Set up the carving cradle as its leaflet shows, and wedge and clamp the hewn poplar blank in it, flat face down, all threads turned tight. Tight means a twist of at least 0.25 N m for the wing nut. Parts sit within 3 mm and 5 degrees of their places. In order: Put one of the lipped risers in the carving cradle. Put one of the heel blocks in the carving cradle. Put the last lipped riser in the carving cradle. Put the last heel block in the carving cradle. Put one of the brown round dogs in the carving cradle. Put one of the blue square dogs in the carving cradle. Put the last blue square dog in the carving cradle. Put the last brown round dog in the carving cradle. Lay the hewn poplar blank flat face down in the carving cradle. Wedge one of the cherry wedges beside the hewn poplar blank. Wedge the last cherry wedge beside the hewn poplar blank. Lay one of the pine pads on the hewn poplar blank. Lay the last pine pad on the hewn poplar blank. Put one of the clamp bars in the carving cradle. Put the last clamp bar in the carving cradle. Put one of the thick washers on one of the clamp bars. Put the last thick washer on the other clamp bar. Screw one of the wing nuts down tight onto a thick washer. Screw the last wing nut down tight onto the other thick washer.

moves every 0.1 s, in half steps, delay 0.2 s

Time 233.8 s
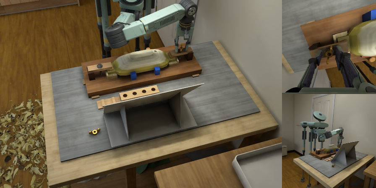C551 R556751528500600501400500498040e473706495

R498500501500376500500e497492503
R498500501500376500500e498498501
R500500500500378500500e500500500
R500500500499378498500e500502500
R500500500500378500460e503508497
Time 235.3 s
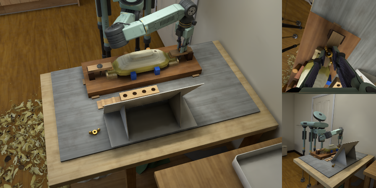C551 R556751527500600500566500425021e473706495

R501500502500604500500e495482509
R501500502500600500500e499494503
R501500502500584500500e502500499
R501500502500568500500e505510496
R501500502500564500500
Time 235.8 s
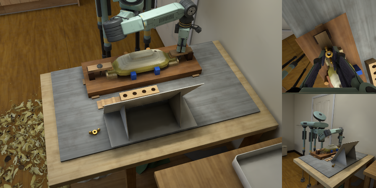C551 R556751528500600500483500401020e471700498

R503500501500566500500e502500499
R503500501500570500500e503504497
R502498499500570500500e500498500
R502498499500570500500e502502499
R502498499500570500500
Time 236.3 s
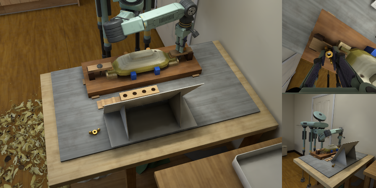C551 R556751528500600500425500434020e471701498

R502498499500570500500e502500499
R502500499500566500500e503506497
R502498499500544500500
hold
hold
